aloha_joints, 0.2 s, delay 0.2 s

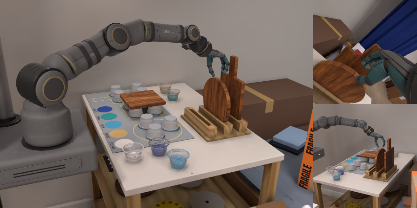R joints -30 65 -27 38 6 34 25, 727 209 235, 21 0 -98, 98 0 21, 32, tips 12 17 104, 20 62 105, 5 62 105. Torso joints 590. Base. Camera 53 -870 616, 33 86 -38, 94 -35 0
[-0.518, 1.133, -0.469, 0.656, 0.098, 0.591, 0.434, 0.40, 0.012, 0.017, 0.104, 0.020, 0.062, 0.105, 0.005, 0.062, 0.105, 0.590, 0.000, 0.000, 0.000]

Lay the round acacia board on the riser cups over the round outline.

[-0.535, 1.217, -0.480, 0.717, 0.092, 0.461, 0.482, 0.47, 0.013, 0.014, 0.104, 0.020, 0.065, 0.105, 0.005, 0.064, 0.105, 0.590, 0.000, 0.000, 0.000]
